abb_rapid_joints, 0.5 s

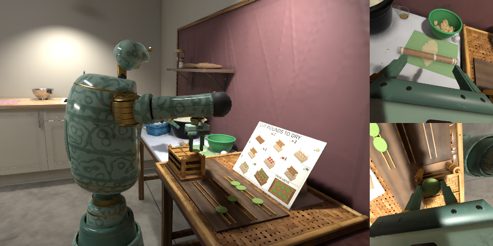R joints 106 24 -101 111 -116 97 147, 418 -65 189, -2 -2 -100, -100 0 2, 43. L joints 39 98 -52 136 39 -51 -90, 461 403 203, 77 4 -64, 5 -100 -1, 110. Torso joints 290. Base. Camera -45 -1102 563, 35 91 -21, 93 -35 3
T_ROB_R: MoveAbsJ [105.9,24.0,-101.2,111.0,-116.1,97.3,146.7], vmax, fine, tool0;
T_ROB_R: g_MoveTo 43.3;
T_ROB_L: MoveAbsJ [38.8,97.6,-52.3,135.5,38.6,-50.6,-90.2], vmax, fine, tool0;
T_ROB_L: g_MoveTo 110.0;
Set_torso [289.8];
Set_base [0.0,0.0,0.0];

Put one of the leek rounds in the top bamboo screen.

T_ROB_R: MoveAbsJ [103.0,1.1,-99.0,89.5,-115.5,98.3,147.8], vmax, fine, tool0;
T_ROB_R: g_MoveTo 43.2;
T_ROB_L: MoveAbsJ [38.8,97.6,-52.3,135.5,38.5,-50.4,-90.2], vmax, fine, tool0;
Set_base [0.1,-0.2,0.0];
